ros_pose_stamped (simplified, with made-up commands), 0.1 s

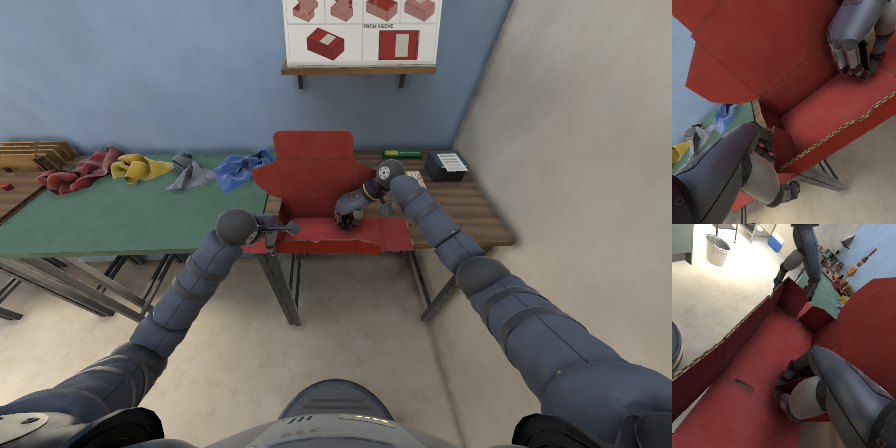R 589 -30 887, 2 0 -100, 1 100 0, 0, tips 16 38 123, 20 54 124, 5 50 124, -12 49 121, -25 51 109. L 504 179 910, 1 0 -100, -100 -2 -1, 42, tips 15 -18 125, 21 -76 126, 4 -75 126, -13 -76 122, -28 -76 109. Base. Head 1 49. Camera 124 1 1426, 66 1 -75, 1 -100 0
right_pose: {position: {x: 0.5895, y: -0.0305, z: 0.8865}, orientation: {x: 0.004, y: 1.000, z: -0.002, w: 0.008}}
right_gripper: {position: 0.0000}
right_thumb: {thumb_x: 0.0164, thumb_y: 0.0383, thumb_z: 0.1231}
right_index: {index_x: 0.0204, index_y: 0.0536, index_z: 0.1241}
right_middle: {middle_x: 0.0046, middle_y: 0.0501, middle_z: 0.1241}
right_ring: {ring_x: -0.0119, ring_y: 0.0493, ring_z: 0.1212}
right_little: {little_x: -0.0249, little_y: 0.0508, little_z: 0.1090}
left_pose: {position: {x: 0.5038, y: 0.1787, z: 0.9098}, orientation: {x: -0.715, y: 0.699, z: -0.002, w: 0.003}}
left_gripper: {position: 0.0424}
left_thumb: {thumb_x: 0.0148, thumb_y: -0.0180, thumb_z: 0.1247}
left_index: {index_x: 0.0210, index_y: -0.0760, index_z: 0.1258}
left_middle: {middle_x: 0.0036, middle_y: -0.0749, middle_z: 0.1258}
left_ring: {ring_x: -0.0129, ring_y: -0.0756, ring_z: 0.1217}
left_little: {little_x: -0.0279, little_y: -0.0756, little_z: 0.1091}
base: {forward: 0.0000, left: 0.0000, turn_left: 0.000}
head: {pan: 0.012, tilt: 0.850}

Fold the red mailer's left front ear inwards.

right_pose: {position: {x: 0.5910, y: -0.0314, z: 0.8725}, orientation: {x: 0.004, y: 1.000, z: -0.004, w: 0.000}}
right_thumb: {thumb_x: 0.0158, thumb_y: 0.0482, thumb_z: 0.1199}
right_index: {index_x: 0.0202, index_y: 0.0491, index_z: 0.1226}
right_middle: {middle_x: 0.0047, middle_y: 0.0493, middle_z: 0.1242}
right_ring: {ring_x: -0.0119, ring_y: 0.0491, ring_z: 0.1211}
right_little: {little_x: -0.0274, little_y: 0.0514, little_z: 0.1093}
left_pose: {position: {x: 0.5086, y: 0.1681, z: 0.9059}, orientation: {x: -0.714, y: 0.700, z: 0.000, w: 0.001}}
left_gripper: {position: 0.0228}
left_thumb: {thumb_x: 0.0148, thumb_y: -0.0281, thumb_z: 0.1247}
left_index: {index_x: 0.0210, index_y: -0.0640, index_z: 0.1257}
left_middle: {middle_x: 0.0037, middle_y: -0.0623, middle_z: 0.1257}
left_ring: {ring_x: -0.0129, ring_y: -0.0640, ring_z: 0.1217}
left_little: {little_x: -0.0278, little_y: -0.0635, little_z: 0.1090}
head: {pan: 0.009, tilt: 0.850}
